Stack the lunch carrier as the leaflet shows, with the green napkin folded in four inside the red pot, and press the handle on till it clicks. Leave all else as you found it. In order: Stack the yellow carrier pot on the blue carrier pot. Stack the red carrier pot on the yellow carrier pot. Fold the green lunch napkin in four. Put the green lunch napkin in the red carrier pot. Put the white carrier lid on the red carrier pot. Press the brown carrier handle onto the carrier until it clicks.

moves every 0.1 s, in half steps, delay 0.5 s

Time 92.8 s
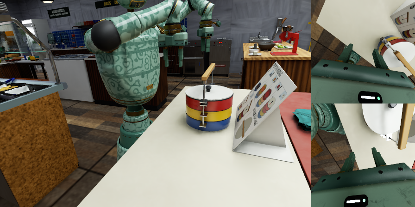C522 R516540447500600500592500461050e462504403 L570537527500600500512500401060e564464597

hold
hold
hold
hold
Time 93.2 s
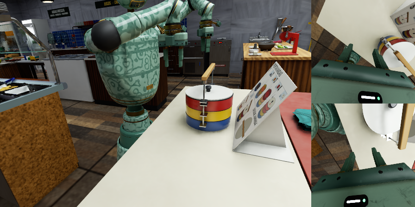C522 R516540447499600500592501461050e462504403 L570537527500600500512500401060e564464597

hold
hold
hold
hold
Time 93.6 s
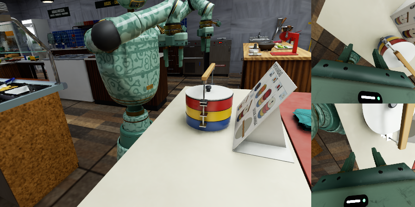C522 R516540447499600500592501461050e462504403 L570537527500600500512500401060e564464597

done
